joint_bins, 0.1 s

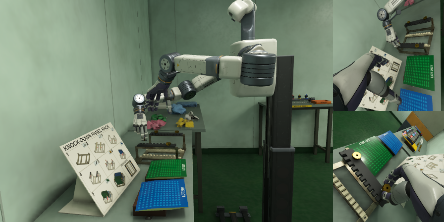R joints 60 2 -55 38 83 -77 -81, 617 17 975, -1 0 -100, -23 97 0, 19, tips 15 29 124, 23 63 125, 6 63 125, -10 43 56, -22 42 51. L joints 55 77 -51 116 95 -61 -17, 477 295 1174, 0 0 -100, -64 77 0, 96, tips 15 12 123, 21 -106 124, 4 -106 125, -13 -107 122, -28 -104 102. Torso joints 872. Base. Camera 357 1312 1336, 10 -98 -16, -99 -9 -5

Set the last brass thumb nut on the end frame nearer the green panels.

128 127 128 126 128 128 127 11 128 127 128 128 128 128 128 128 128 128 128 128 128 128 128 128 128 128 128 128 128 127 255 128 128 128 128 128 128 128 128 128 128 128 128 128 128 128 128 128 128 128
